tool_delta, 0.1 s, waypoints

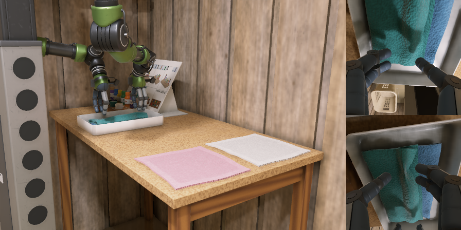R -154 291 1444, 1 100 -1, 54 -1 -84, 40, tips 0 -29 145, 12 28 147, -12 28 147. L -299 291 1351, -1 100 2, 53 2 -85, 40, tips 0 29 145, 12 -28 147, -12 -28 147. Base. Camera 1167, 0 22 97, 100 -1 0

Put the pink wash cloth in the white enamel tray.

R501518468500500500505t500497500i500503500m500503500 L501519468500500500505t500503500i500497500m500497500 B500500500
